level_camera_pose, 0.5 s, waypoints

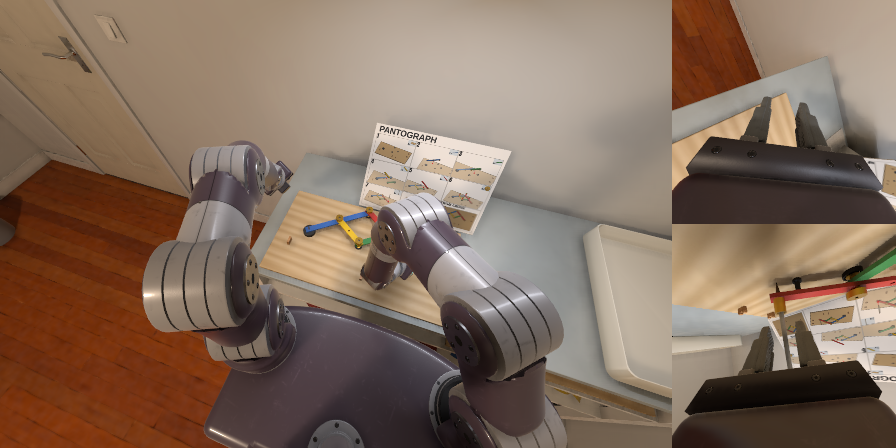R 237 749 378, 61 58 54, -66 0 75, 33. L -179 666 595, -5 79 61, 72 -40 57, 36. Base. Head 19 57. Camera 843, 0 84 54, 100 0 0
R559687345561558554434500575033 L455667399495579561572460557036 B500500500 E500500

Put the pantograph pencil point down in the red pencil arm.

R556685342561558554434500575034
